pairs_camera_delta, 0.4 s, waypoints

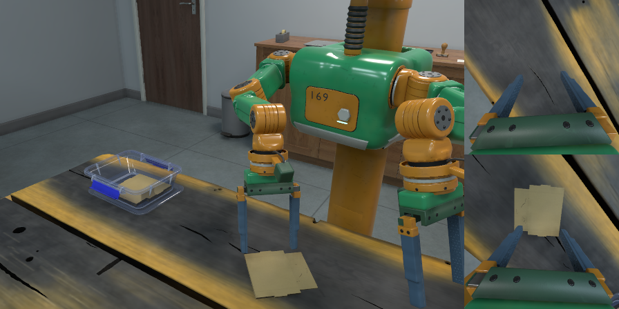R 67 163 703, 3 98 18, -99 5 -12, 80. L 281 178 523, 15 98 11, -87 18 -45, 80. Camera 474, 0 -91 -42

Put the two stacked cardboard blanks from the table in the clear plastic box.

R: position x=+0 y=-2 z=+1 | L: position x=-1 y=-1 z=+1
